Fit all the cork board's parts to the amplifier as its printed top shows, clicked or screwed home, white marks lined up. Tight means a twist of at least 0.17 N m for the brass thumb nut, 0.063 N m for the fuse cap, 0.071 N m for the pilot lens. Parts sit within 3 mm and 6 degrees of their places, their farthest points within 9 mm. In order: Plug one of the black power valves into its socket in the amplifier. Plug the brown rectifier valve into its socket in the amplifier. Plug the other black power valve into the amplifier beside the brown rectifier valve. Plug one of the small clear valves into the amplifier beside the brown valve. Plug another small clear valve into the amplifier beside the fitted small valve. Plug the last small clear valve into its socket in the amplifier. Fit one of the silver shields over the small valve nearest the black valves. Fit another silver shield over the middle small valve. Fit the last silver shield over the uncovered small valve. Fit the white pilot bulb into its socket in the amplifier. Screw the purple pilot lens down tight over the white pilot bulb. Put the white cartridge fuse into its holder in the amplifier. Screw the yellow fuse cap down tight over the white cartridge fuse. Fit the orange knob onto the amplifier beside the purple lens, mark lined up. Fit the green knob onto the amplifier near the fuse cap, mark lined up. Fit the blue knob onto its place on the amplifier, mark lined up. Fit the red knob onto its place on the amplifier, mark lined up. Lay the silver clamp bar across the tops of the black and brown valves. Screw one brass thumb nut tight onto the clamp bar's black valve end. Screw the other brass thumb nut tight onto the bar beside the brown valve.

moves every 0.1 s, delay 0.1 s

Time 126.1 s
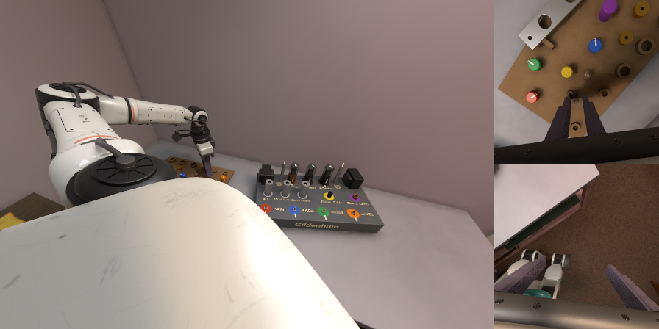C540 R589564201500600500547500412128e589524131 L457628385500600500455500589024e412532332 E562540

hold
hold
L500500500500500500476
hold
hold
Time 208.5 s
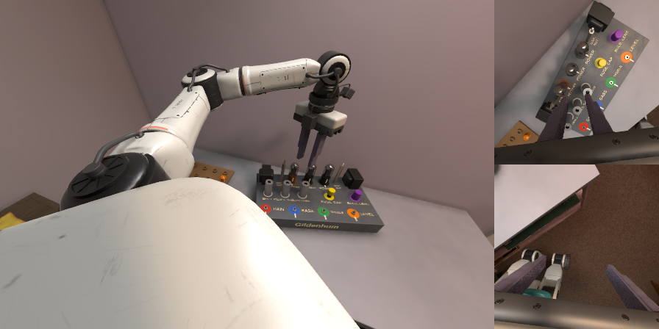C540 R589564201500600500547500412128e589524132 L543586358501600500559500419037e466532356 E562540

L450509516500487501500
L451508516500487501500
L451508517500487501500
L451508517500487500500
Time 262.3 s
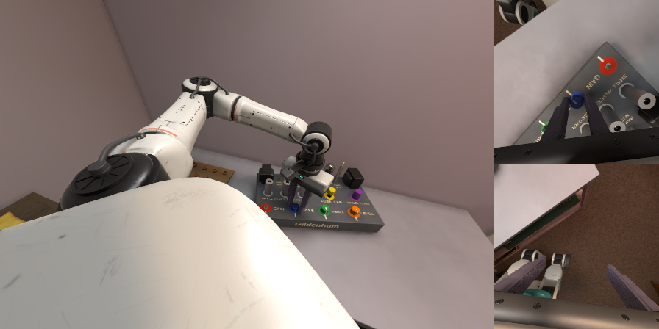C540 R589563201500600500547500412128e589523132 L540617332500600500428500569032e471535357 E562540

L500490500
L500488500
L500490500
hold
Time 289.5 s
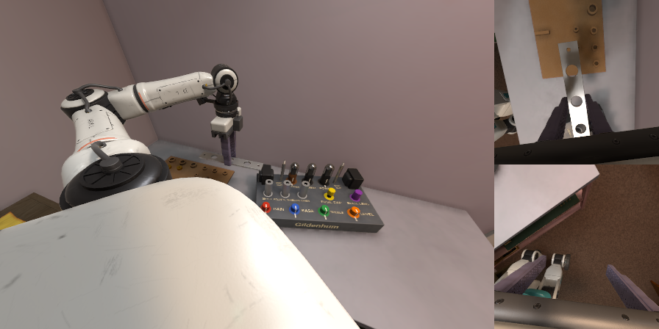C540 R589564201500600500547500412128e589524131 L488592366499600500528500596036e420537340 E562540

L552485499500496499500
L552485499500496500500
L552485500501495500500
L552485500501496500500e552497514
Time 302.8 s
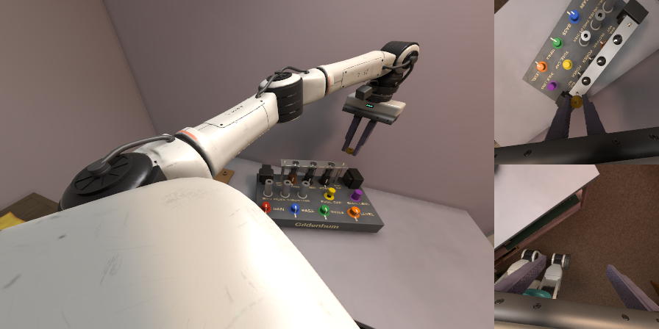C540 R589564201500600500547500412128e589524131 L587585364499600500435500576023e518530338 E562540

L499518500
L500509500
hold
hold
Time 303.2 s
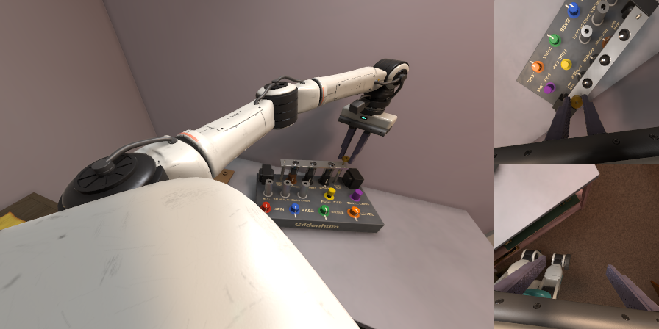C540 R589564201500600500547500412128e589524131 L587590364500600500435500576023e517533339 E562540

hold
L500502500
L500504501
L499505501
L499505501
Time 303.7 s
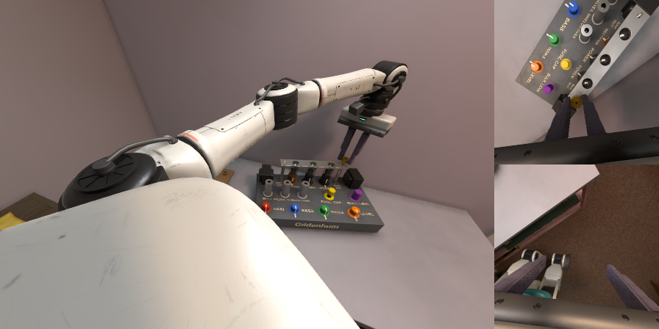C540 R589564201500600500547500412128e589524131 L587592364500600500435500576023e517534339 E562540

L500507500
L501507500
L500505500
hold
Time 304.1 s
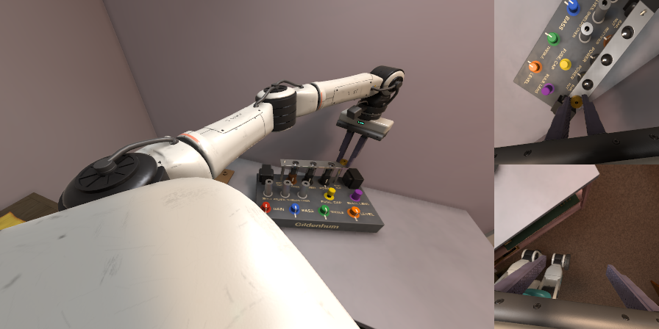C540 R589564201500600500547500412128e589524132 L587594364500600500435500576023e517535340 E562540

hold
L500502500500508500500
L500502500500518500500
L500502500500532500500
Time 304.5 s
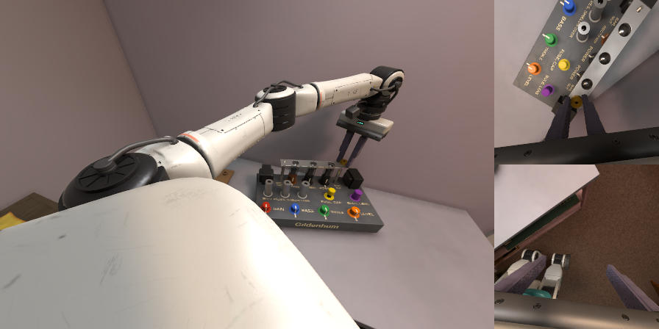C540 R589564201500600500547500412128e589524132 L587594364500600500445500584023e517535340 E562540

L500502500500545500500
L500502500500551500500
L500502500500552500500
L500501500500552500500
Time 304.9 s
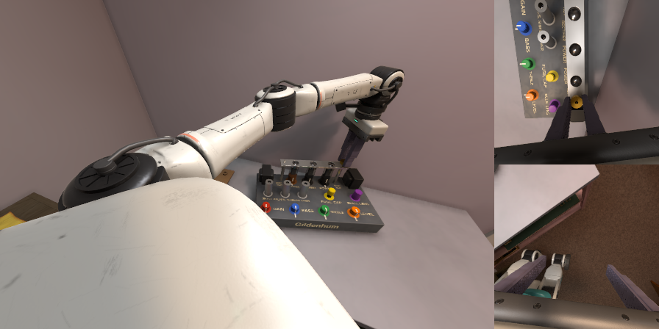C540 R589564201500600500547500412128e589524132 L587594364500600500514500599023e517535340 E562540

L500501500500552500500
L500501500500552500500
L500501500500551500500
L500501500500551500500
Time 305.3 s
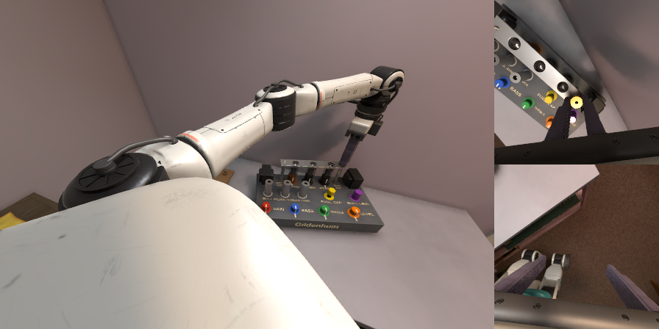C540 R589564201500600500547500412128e589524132 L587594364500600500580500560023e517535340 E562540

L500501500500551500500
L500501500500551500500
L500501501500551500500
L500501501500551499500
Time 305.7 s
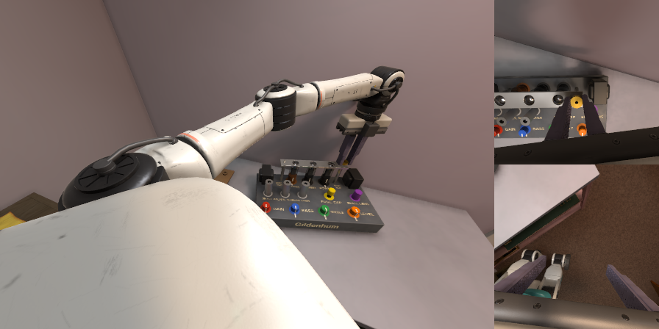C540 R589564201500600500547500412128e589524132 L587594364500600500599500487023e517534340 E562540

L500501501500551499500
L500501500500551500500
L500501500500548500510
L500501500500530500509
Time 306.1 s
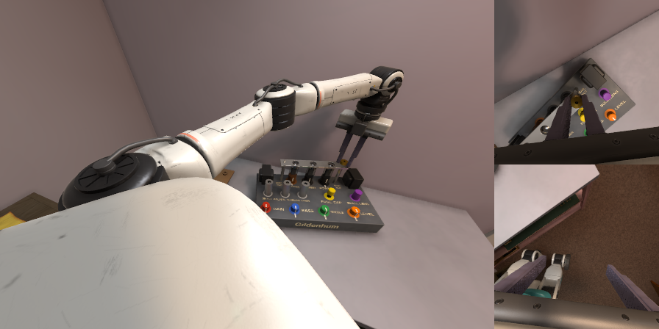C540 R589564201500600500547500412128e589524132 L587594364500600500563500422022e516534340 E562540

hold
hold
L500501500500500500500
hold
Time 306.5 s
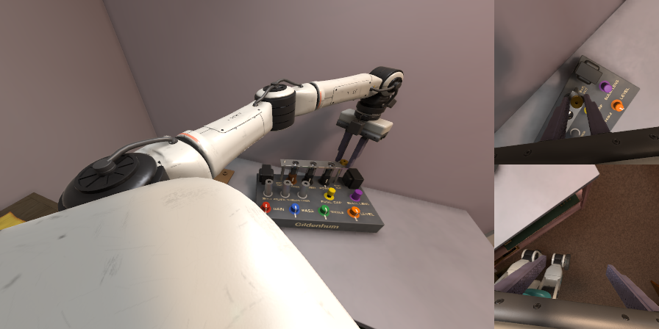C540 R589564201500600500547500412128e589524131 L587595364500600500556500417031e516535340 E562540

hold
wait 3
L500499500500496500500
L500500500500478500500
L500500500500458500500
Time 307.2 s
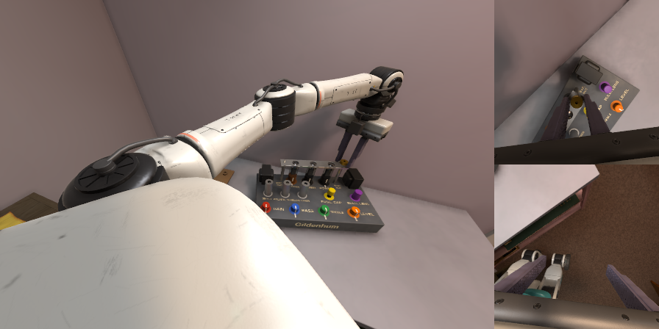C540 R589564201500600500547500412128e589524132 L587594364500600500567500426031e516534340 E562540

L500500500500449500500
L500500500500447500500
L500500500500447500500
L500500500500448500500
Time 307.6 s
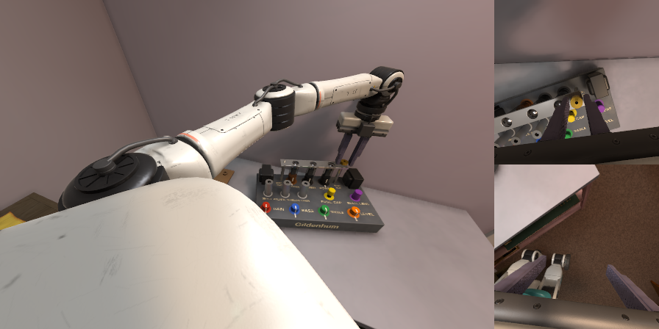C540 R589564201500600500547500412128e589524132 L587594364500600500599500486031e516535340 E562540

L500500500500448500500
L500500500499447500500
L500500500499447500500
L500500500500447500500
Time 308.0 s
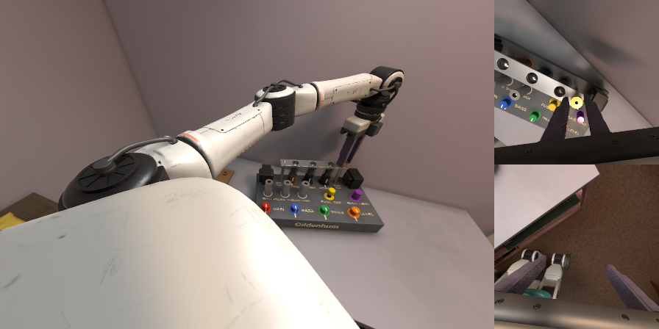C540 R589564201500600500547500412128e589524132 L587594364500600500579500561031e516535340 E562540

L500500500500448500500
L500500500500448500500
L500501500500447500500
L500501500500447500500
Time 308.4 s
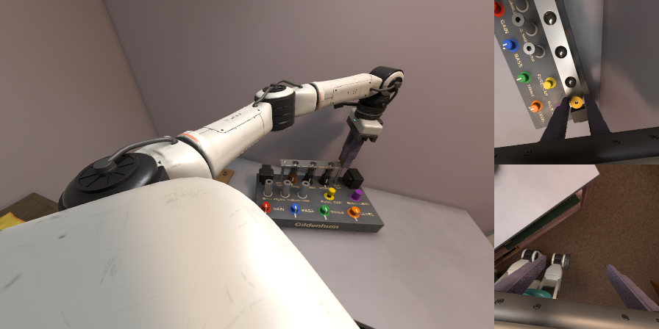C540 R589564201500600500547500412128e589524131 L587594364500600500501500600031e516535340 E562540

L500500500500447500500
L500500500500451500469
L500500500500468500500
L500500500500486500500
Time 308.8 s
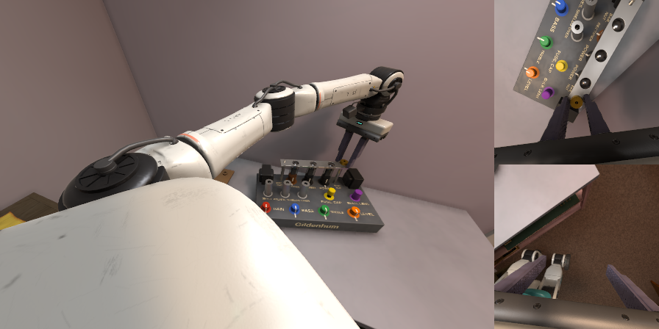C540 R589564201500600500547500412128e589524132 L587594364500600500441500581031e516535340 E562540

hold
hold
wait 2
L500500500500507500500
L500500500500517500500
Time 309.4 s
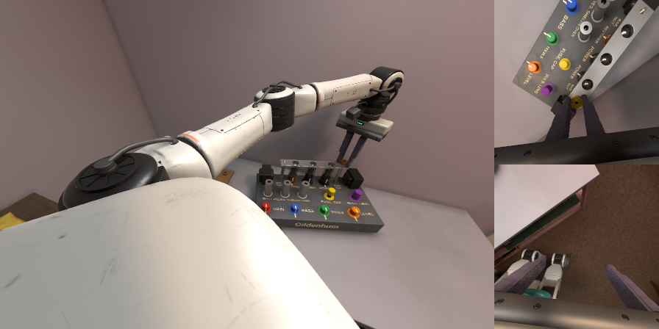C540 R589564201500600500547500412128e589524131 L587594364500600500437500578022e516535340 E562540

L500500500500532500500
L500500500500545500500
L500500500500550500500
L500500500500551500500
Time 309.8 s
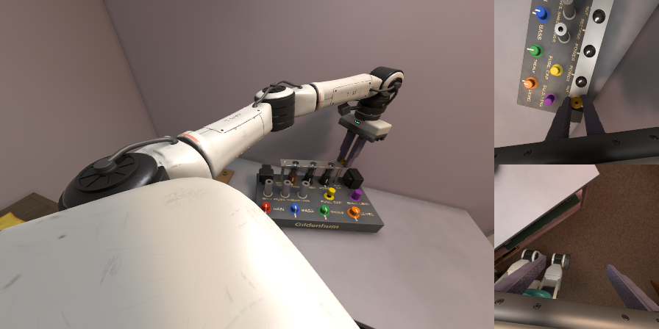C540 R589564201500600500547500412128e589524132 L587594364500600500486500599022e516535340 E562540

L500500500500551500500
L500500500500551500500
L500500500500551500500
L500499500500551500500
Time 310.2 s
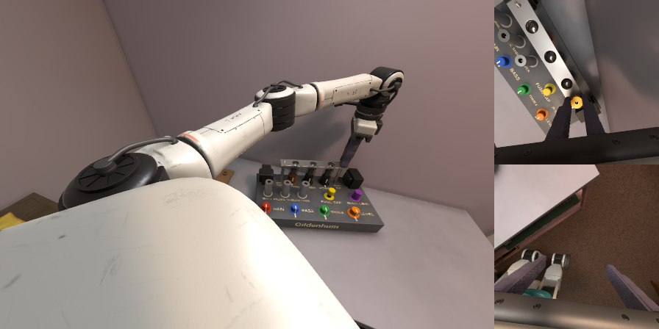C540 R589564201500600500547500412128e589524132 L587595364500600500560500580022e517535340 E562540

L500499501500551500500
L500499501500551500500
L500499501500551500500
L500499501500551499500
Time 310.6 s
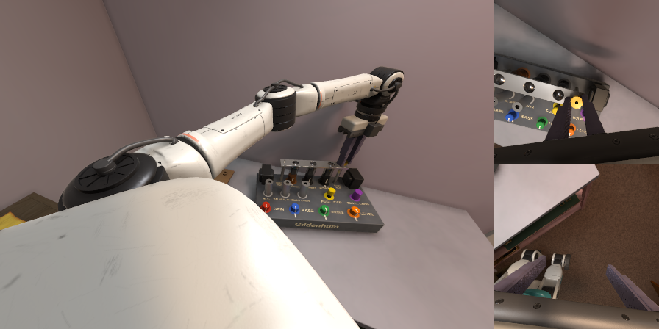C540 R589564201500600500547500412128e589524132 L587595364500600500599500515022e517535340 E562540

L500499501500551499500
L500499501500551500500
L500499501501551500500
L500499501500547499510
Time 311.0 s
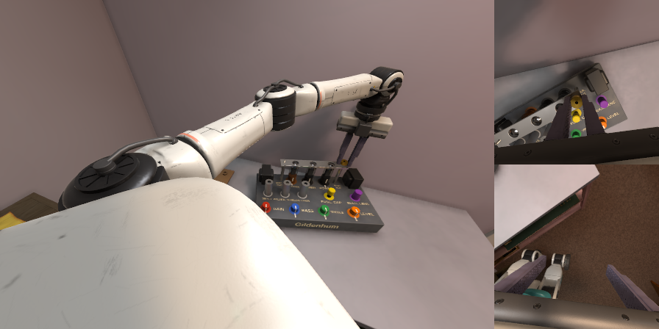C540 R589564201500600500547500412128e589524132 L587595364500600500581500442022e517535340 E562540

L500499501500529500509
L500499501500510500500
hold
hold
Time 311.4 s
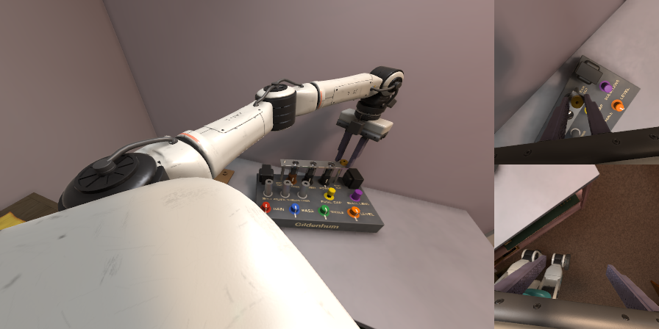C540 R589564201500600500547500412128e589524131 L587594364500600500555500417032e517534340 E562540

hold
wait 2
L500500499500497500500
L500500499500478500500
L500500500500458500500
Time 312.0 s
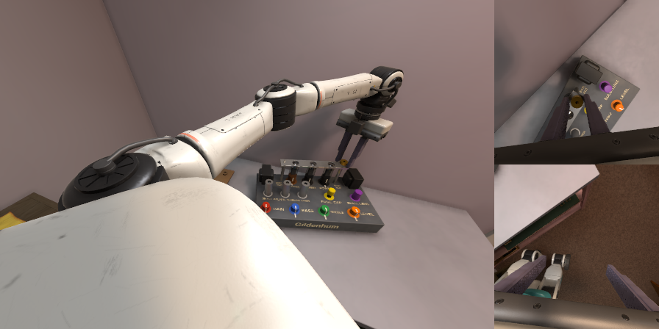C540 R589564201500600500547500412128e589524131 L587594364500600500561500421031e516534340 E562540

L500500500500449500500
L500500500500447500500
L500500500500447500500
L500500500500447500500
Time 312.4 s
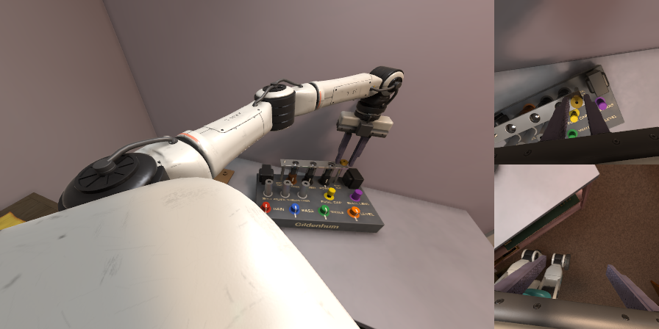C540 R589564201500600500547500412128e589524132 L587594364500600500599500485031e516535340 E562540

L500500500500447500500
L500500500500448500500
L500500500500448500500
L500500500500447500500
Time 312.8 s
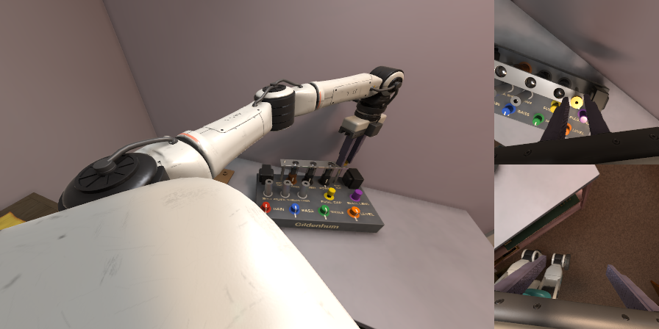C540 R589564201500600500547500412128e589524132 L587594364500600500585500552031e516535340 E562540

L500500500500447500500
L500500500500448500500
L500500500500448500500
L500500500500447500500
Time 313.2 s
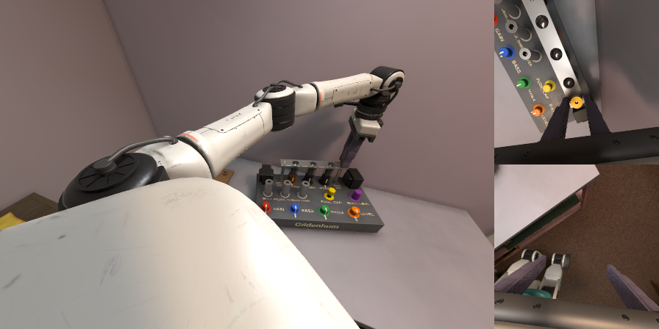C540 R589564201500600500547500412128e589524132 L587594364500600500512500599031e516535340 E562540

L500500500500447500500
L500500500500451500469
L500500500500468500500
L500500500500486500500
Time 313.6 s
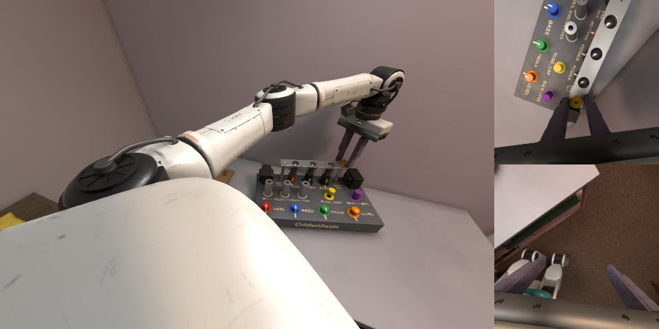C540 R589564201500600500547500412128e589524131 L587594364500600500442500581031e517535340 E562540

hold
L500500500500499500500
hold
hold
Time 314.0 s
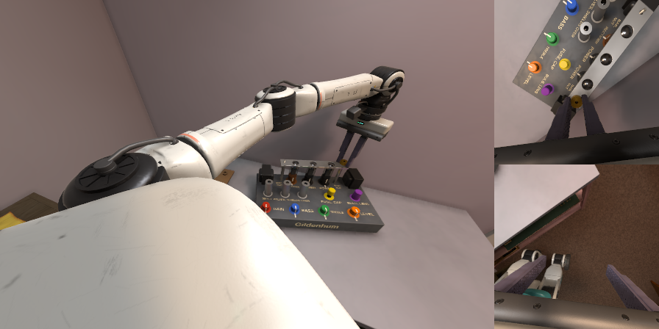C540 R589564201500600500547500412128e589524132 L587594364500600500436500577022e517535340 E562540

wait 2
L500501500500508500500
L500501500500518500500
L500501500500532500500
L500501500500545500500
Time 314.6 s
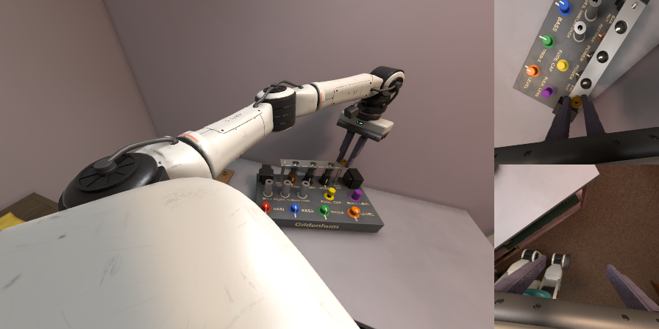C540 R589564201500600500547500412128e589524132 L587594364500600500446500584022e517535340 E562540

L500501500500550500500
L500501500500550500500
L500501500500551500500
L500501500500551500500
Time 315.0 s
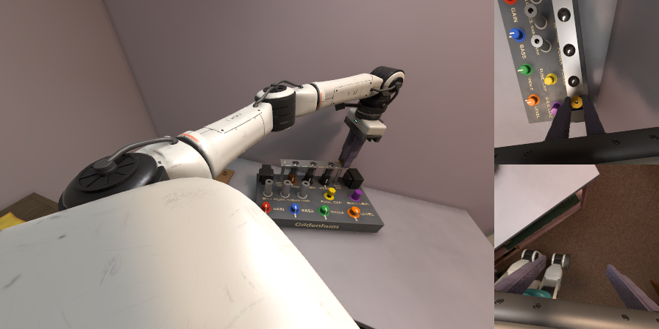C540 R589564201500600500547500412128e589524132 L587594364500600500525500597022e517535340 E562540

L500501500500551500500
L500501500500551500500
L500501500500551500500
L500501501500551500500
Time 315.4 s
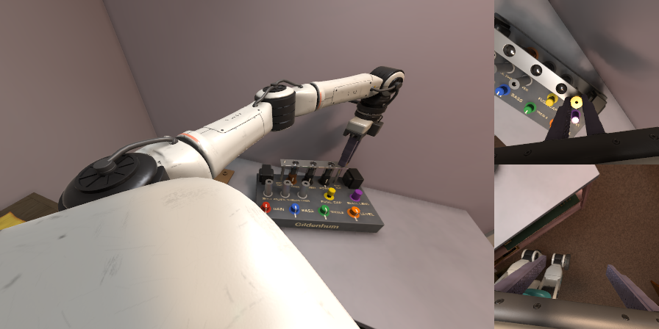C540 R589564201500600500547500412128e589524132 L587594364500600500586500552022e516535340 E562540

L500500501500551500500
L500500501500551500500
L500500500500551500500
L500500500500551500500
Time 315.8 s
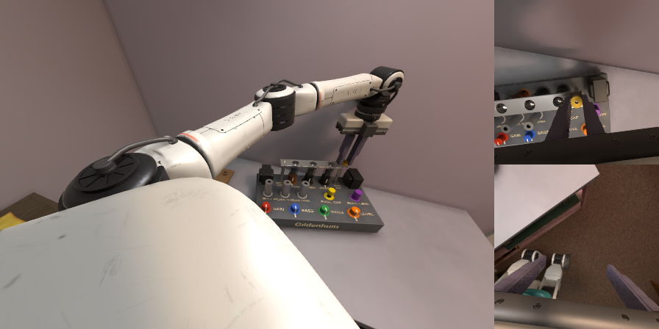C540 R589564201500600500547500412128e589524132 L587594364500600500597500477022e516535340 E562540

L500500500500551500500
L500500501500547500510
L500500501500529500509
L500500500500510500500
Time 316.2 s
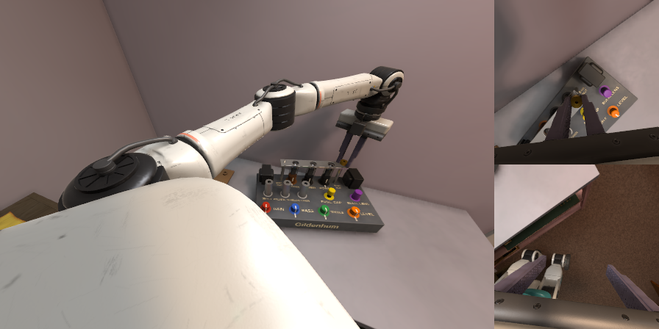C540 R589564201500600500547500412128e589524132 L587594364500600500563500422022e516534340 E562540

hold
hold
hold
hold
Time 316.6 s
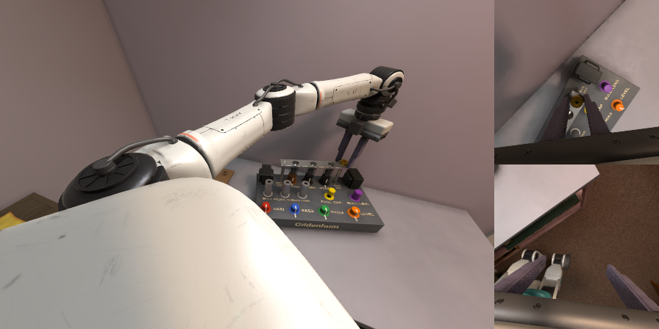C540 R589564201500600500547500412128e589524132 L587594364500600500556500417031e516534340 E562540

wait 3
L500500500500497500500
L500500500500478500500
L500500500500458500500
L500500500500449500500
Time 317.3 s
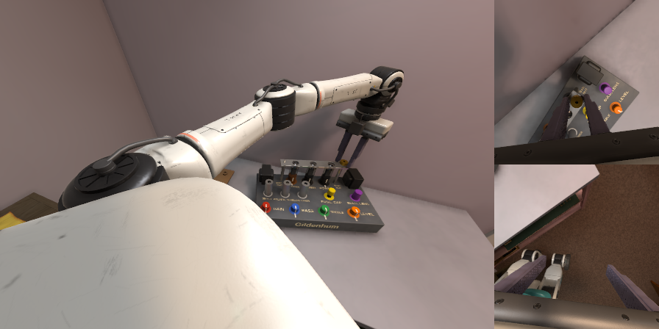C540 R589564201500600500547500412128e589524131 L587594364500600500573500432031e516534340 E562540

L500500500500447500500
L500500500500447500500
L500500500500447500500
L500500500500448500500
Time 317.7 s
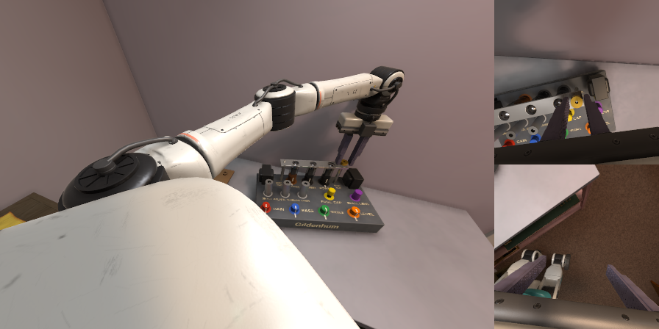C540 R589564201500600500547500412128e589524132 L587594364500600500600500505031e516535340 E562540

L500500500500448500500
L500500500500447500500
L500500500500447500500
L500500500500447500500
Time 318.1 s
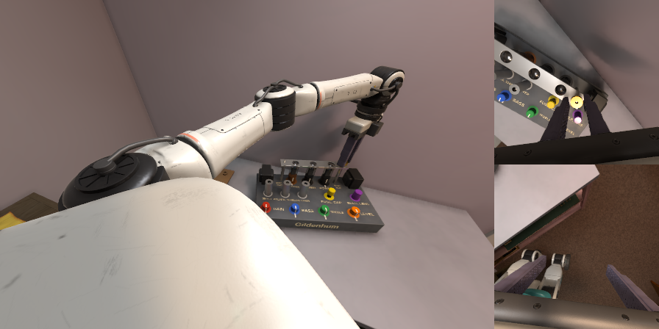C540 R589564201500600500547500412128e589524132 L587594364500600500573500568031e517535340 E562540

L500500500500447500500
L500501500500448500500
L500501500500448500500
L500500500500447500500
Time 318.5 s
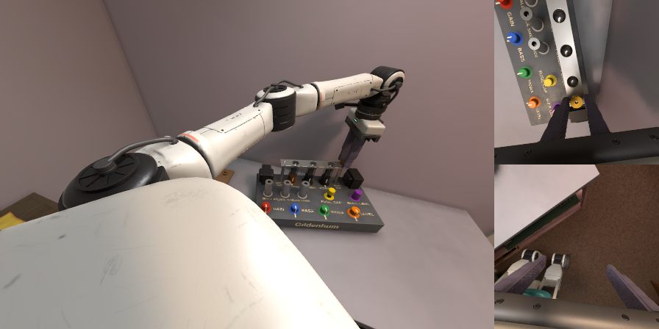C540 R589564201500600500547500412128e589524132 L587594364500600500492500600031e517535340 E562540

L500500500500451500469
L500500500500468500500
L500500500500486500500
hold
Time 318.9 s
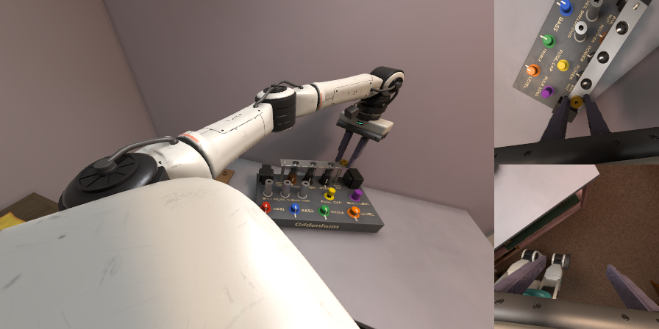C540 R589564201500600500547500412128e589524132 L587594364500600500439500579023e517535340 E562540

hold
hold
hold
L500500500500507500500
L500500500500517499500
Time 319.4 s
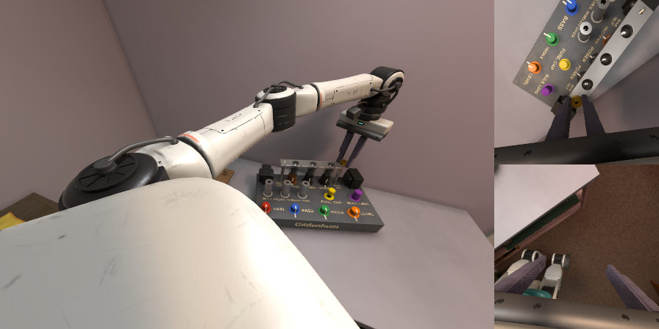C540 R589564201500600500547500412128e589524132 L587594364500600500440500580022e517535339 E562540

L500500500500532499500
L500500500500545500500
L500500500500550500500
L500500500500551500500
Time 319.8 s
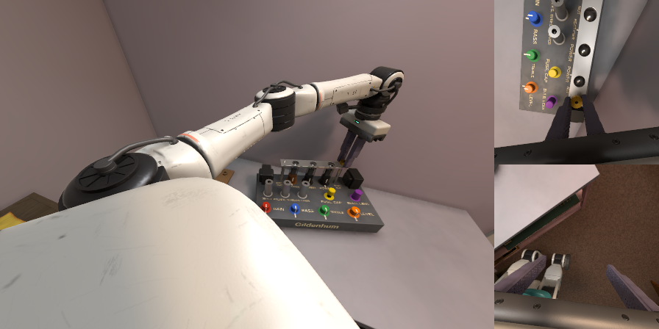C540 R589564201500600500547500412128e589524132 L587594364500600500496500600022e516535340 E562540

L500500500500551500500
L500500500500551500500
L500500500500551500500
L500500500500551500500
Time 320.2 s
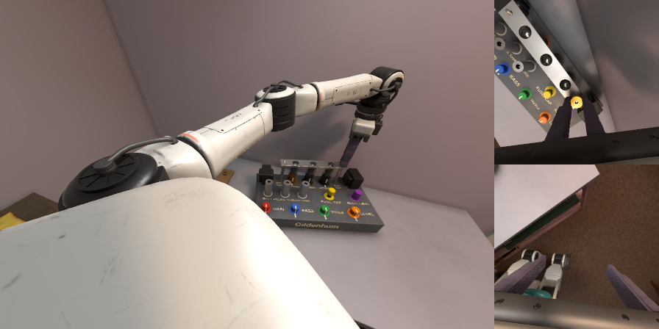C540 R589564201500600500547500412128e589524132 L587594364500600500567500574022e517535340 E562540

L500500500500551500500
L500500500500551500500
L500500500500551500500
L500500500500551499500
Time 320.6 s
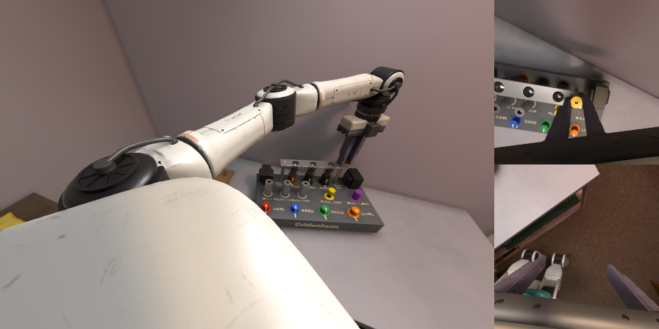C540 R589564201500600500547500412128e589524132 L587594364500600500599500515022e517535340 E562540

L500500500500551499500
L500500500500551500500
L500500500500551500500
L500500500500547500510
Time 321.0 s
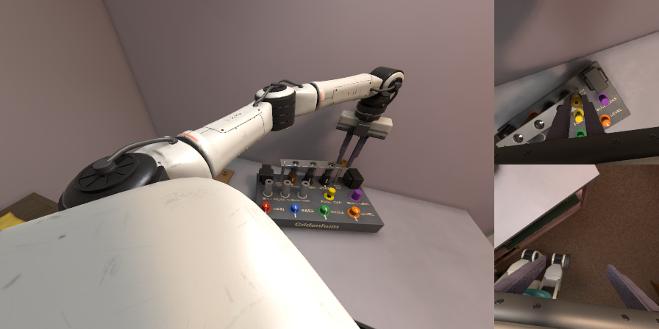C540 R589564201500600500547500412128e589524132 L587595364500600500575500434022e516535340 E562540

L500500500500529500509
L500500500500510500500
hold
hold
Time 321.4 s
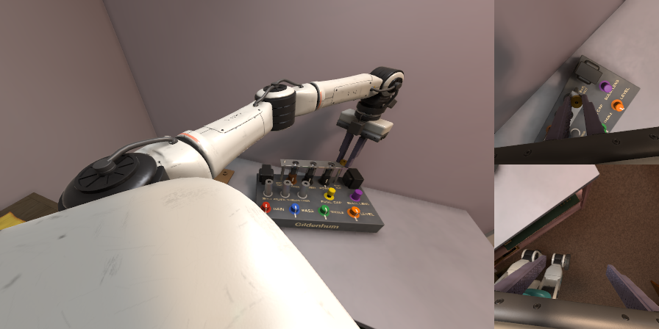C540 R589564201500600500547500412128e589524132 L587595364500600500555500417028e517535340 E562540

hold
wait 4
L500500500500497500500
L500500500500478500500
L500500500500458500500
